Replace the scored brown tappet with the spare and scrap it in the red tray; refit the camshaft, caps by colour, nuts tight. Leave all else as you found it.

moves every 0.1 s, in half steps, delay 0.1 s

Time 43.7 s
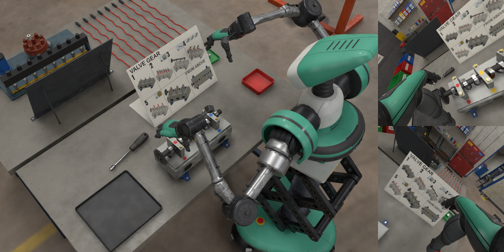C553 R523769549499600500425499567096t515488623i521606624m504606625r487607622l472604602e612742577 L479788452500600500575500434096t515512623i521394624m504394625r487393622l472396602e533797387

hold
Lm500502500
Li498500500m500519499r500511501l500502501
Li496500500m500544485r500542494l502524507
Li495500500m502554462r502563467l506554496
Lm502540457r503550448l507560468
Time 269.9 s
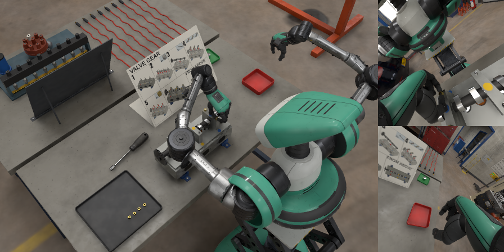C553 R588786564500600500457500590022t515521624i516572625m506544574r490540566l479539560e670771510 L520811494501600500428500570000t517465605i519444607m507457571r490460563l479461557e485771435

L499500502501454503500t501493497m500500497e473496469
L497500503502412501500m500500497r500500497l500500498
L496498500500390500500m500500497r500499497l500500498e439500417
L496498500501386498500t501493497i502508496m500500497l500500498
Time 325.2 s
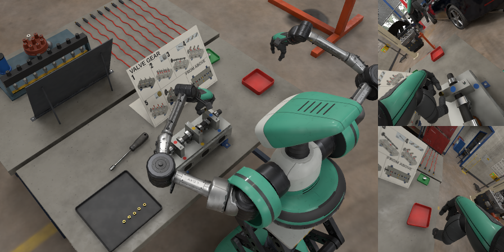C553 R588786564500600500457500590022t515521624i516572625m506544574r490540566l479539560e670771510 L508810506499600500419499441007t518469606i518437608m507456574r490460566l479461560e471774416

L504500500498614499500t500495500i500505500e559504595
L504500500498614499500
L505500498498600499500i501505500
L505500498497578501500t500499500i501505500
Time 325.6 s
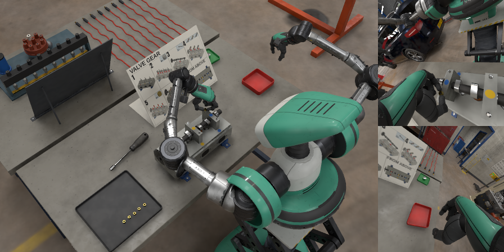C553 R588786564500600500457500591022t515521624i516572625m506544574r490540566l479539560e670771510 L508811506500600501402500520002t518465606i518441608m507456574r490460566l479461560e485774435

L503498497499564502500t500503500i501505500e554482550
L503500497499558502500t500500498i500502498l500500499e550466542
L501500498499538502500t500496497i500503497m500500497r500500498l500500498
L498498499499516502500i500502498r500500497l501500497e517480511
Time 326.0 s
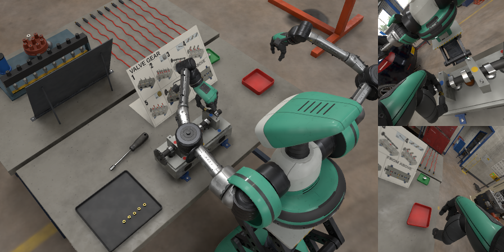C553 R588786564500600500457500590022t515521624i516572625m506544574r490540566l479539560e670771510 L509811506501600500419500559002t518467606i519444608m507456574r490460566l479461560e493771442

Lt500496499m500500497r500500497
Lm500500497r500500497l501500497
L500498500499496502500m500500497r500500497
L499498502499462502500i501504499m500500497r500500497l500500498
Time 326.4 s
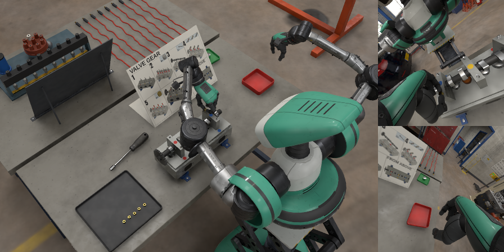C553 R588786564500600500457500590022t515521624i516572625m506544574r490540566l479539560e670771510 L509811506500600500423500564000t517465606i519444608m507456570r490460562l479461556e496768443

L497498501500418500500
L496498500502394501500m500500497r500499498l500499499e410504415
L496498500503386499500t501496498i501504497l500499499
L496498499501386498500t501495498i500505497m500500497r500499498l500499498e426490400
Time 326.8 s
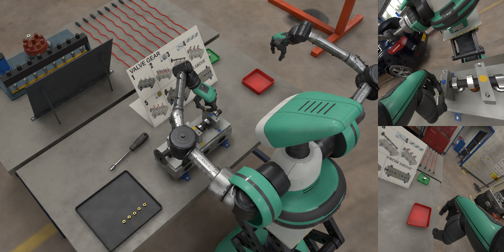C553 R588786564500600500457500590022t515521624i516572625m506544574r490540566l479539560e670771510 L508811506498600500401498510000t517465606i519444608m507456566r490459559l479460554e479769428

L496498499501386498500t501494498i500506497m500499498
L496496499503388499500i501507497m500499498r499499498l500499498e457466405
L498496499503390499500t501493497i501507496
Re500500500 L499496497503396499500l500499499e493432440
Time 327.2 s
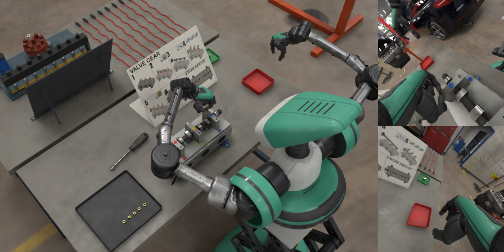C553 R588786564500600500457500590022t515521624i516572625m506544574r490540566l479539560e670771510 L508811507499600499419498441000t517465606i519444608m507455564r490459557l479460552e471765413

L501496498503406499500r500499499
L501496498502412501500e521418478
L501496498502412501500
L503496499501412503500
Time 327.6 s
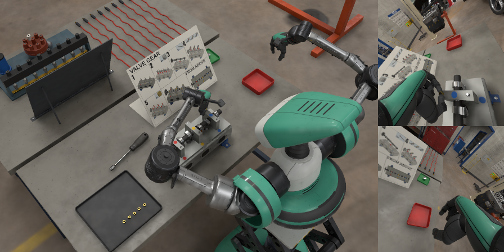C553 R588786564500600500457500590022t515521624i516572625m506544574r490540566l479539560e670771510 L507810506500600499486499401000t517464606i519444608m507455563r490457556l478459551e474746405

L503496497499408502500e537450531
L503496497499398502500
L503498499501390503500
L504498500500386504500e571466580
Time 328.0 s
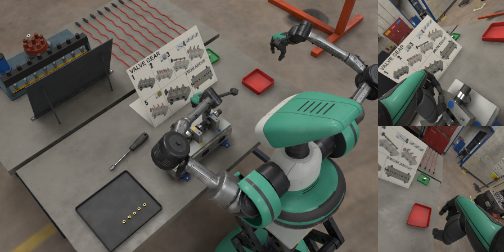C553 R588786564500600500457500590022t515521624i516572625m506544574r490540566l479539560e670771510 L507810505501600500554499416000t517464606i519444608m507455563r490457556l478459551e483738414

L504496500499386504500e566492587
L504496500499386504500
L504498500499386502500
L504498500499386502500
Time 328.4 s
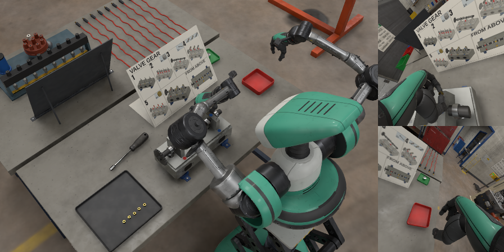C553 R588786564500600500457500591022t515521624i516572625m506544574r490540566l479539560e670771510 L508810505501600500597499474000t517464606i519444608m507455563r490457556l478459551e492737426

L504496501499386502500t502497499i501504498
L506496502499386502500t501500500i500500501e531574565
L504498501499412502500t500501500i500499500
L500500500498456499500t500502500i500499499
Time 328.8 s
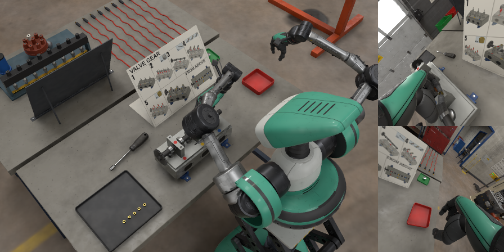C553 R588786564500600500457500591022t515521624i516572625m506544574r490540566l479539560e670771510 L509810505500600501584500555000t517464606i518443610m507455563r490457556l478459551e502747441

L501500498498514499500t500503500e485516499
L501500498498568499500t500503501i500498499
L498500499500602500500t500503500i499494499m500501504r500500503l500501501
L498498499500612500500t500501500i499494499m500500506r500501504l501502505
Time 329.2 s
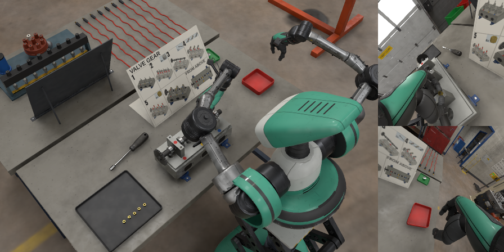C553 R588786564500600500457500590022t515521624i516572625m506544574r490540566l479539560e670771510 L509810505500600500590500543005t517468607i518440608m507455563r490457556l478459551e496750438

L498498499500612500500i499497500m500500506r500503504e441474431
L497498501500612500500m499500506r500502505l500501503
L497498501500612500500i500501500m499501505r500501505l500500502
L497498501501612498500m500500502r500499503l500500502e437510417
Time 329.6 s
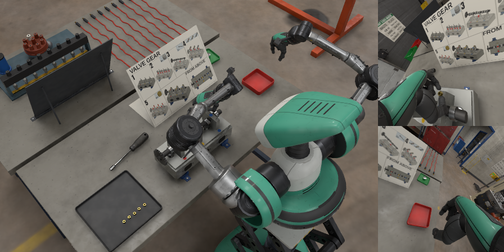C553 R588786564500600500457500590022t515521624i516572625m506544574r490540566l479539560e670771510 L508810506499600500592500461008t517469606i518436608m506456572r490460562l478461556e483747423

L498500499501612498500m500500502r500500502
L499500502501612498500r500500502l500500502e448528421
L499500504501608498500
L497498503501600498500
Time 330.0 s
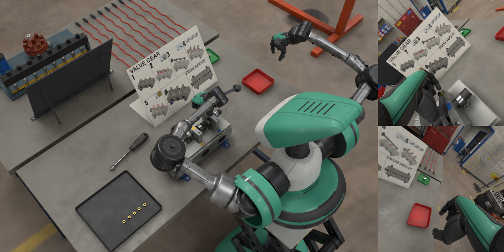C553 R588786564500600500457500590022t515521624i516572625m506544574r490540566l479539560e670771510 L508810506499600499542500409007t517469606i518436608m506457574r490460565l478461558e474750411

L497500501501594496500l501500501
L499500504501592496500
L499500504499590497500e490570515
L499500504499594497500e499582536
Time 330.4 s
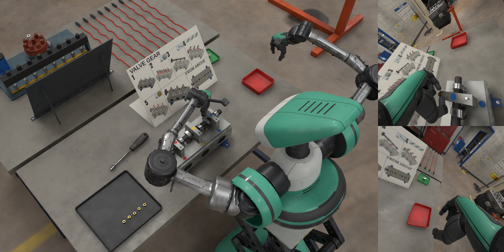C553 R588786564500600500457500590022t515521624i516572625m506544574r490540566l479539560e670771510 L508810506499600500471500404007t517469606i518436608m506457574r490460566l479461559e469760405

L499502502499604497500
L502500501499612497500
L504502500499614497500
L506502500498614499500t501496500i501505500
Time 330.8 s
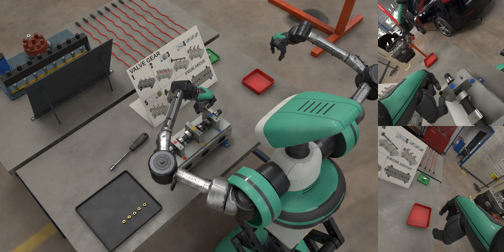C553 R588786564500600500457500590022t515521624i516572625m506544574r490540566l479539560e670771510 L507810506499600500414499450007t517469606i518436608m506457574r490460566l479461560e471774416

L504500500498614499500e574490600
L505500498498600499500t500496500i500505500
L503498497499576502500t500502500i500505500
L503498497499562502500t500503500i501505500
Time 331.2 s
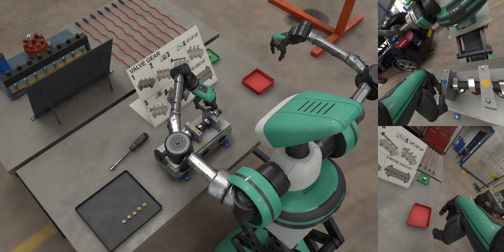C553 R588786565500600500457500590022t515521624i516572625m506544574r490540566l479539560e670771510 L509811506501600501406500534001t518465607i518441608m506457574r490460566l479461560e488773438

L501500496497558503500i501505500e555470542
L501500498497540503500t500498499i500502498r500500499e541464528
L497498501499516502500t500494498i500504497m500500497r500500497l500500498
L498500499500504500500t501492496i501506495
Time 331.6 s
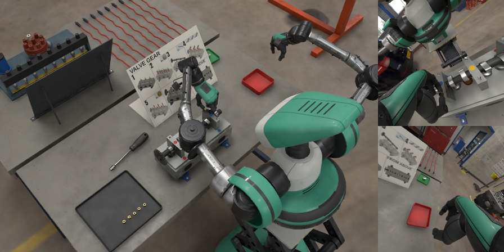C553 R588786564500600500457500590022t515521624i516572625m506544574r490540566l479539560e670771510 L509810506500600500423500564001t518467606i519444608m506456574r490460566l479461560e496769443

Lm500500497r500500497l501500497
L500498500500498500500t501493497i502508496m500500497r500500497
L497498501499466502500m500500497r500500497l501499498
L497498501499422502500m500500497r500500497l500500498e434500443
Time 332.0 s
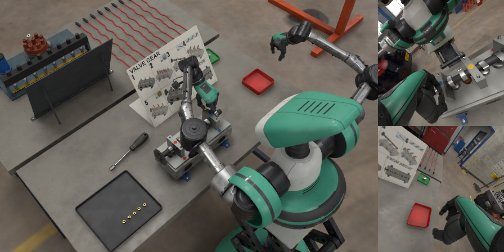C553 R588786564500600500457500590022t515521624i516572625m506544574r490540566l479539560e670771510 L509811506500600500421500562000t518465606i519444608m506456570r490460562l479461556e494769442

L496498500502394501500m500500497r500500497l500500498
L494498500503386499500e412498405
L496496500501386498500m500500497r500499497l500499498
L496496499501386498500e440482398
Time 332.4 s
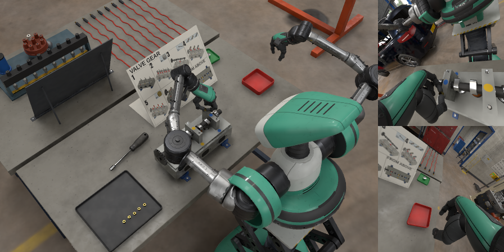C553 R588786564500600500457500590022t515521624i516572625m506544574r490540566l479539560e670771510 L508811506498600499400498491000t517464605i520445608m506456566r490460559l479460554e476768424

L496498499503386499500
L496496499503390499500m500499498r499499499l500499498e471456417
Re500498500 L499496497503396499500e492432437
L501496498503404499500
